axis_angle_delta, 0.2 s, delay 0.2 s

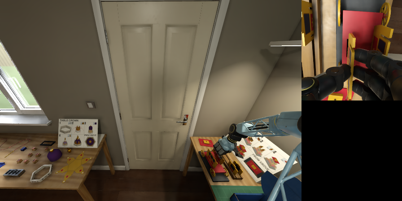R 693 -199 158, 6 11 -99, -29 95 8, 0, tips 0 -12 175, 30 10 177, 0 9 177, -30 9 178. Base. Camera 28 227 940, 85 23 -47, 26 -97 0

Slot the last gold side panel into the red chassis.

position: 0.0 0.0 -0.2; rotation: 0.77 0.57 0.28 0.2; thumb: 0.0 2.3 -1.2; index: 0.0 -1.1 -0.5; middle: 0.0 -1.1 -0.5; ring: 0.0 -1.2 -0.5
base: 0.0 0.0 0.0
